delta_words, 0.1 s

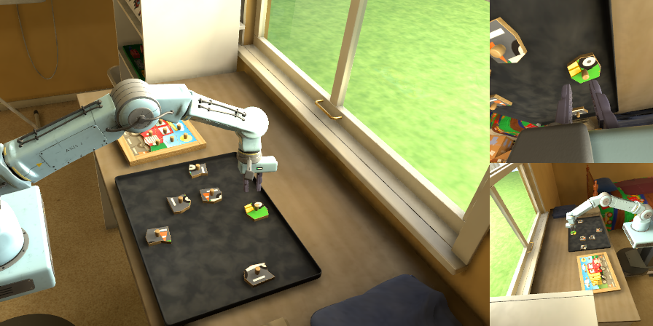R 70 848 992, 4 98 -20, 98 0 20, 25. Base. Camera 1689, 4 61 79, 100 -7 0

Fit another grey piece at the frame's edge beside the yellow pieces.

R right 19 down 16 near 19 cw 1 B500500500
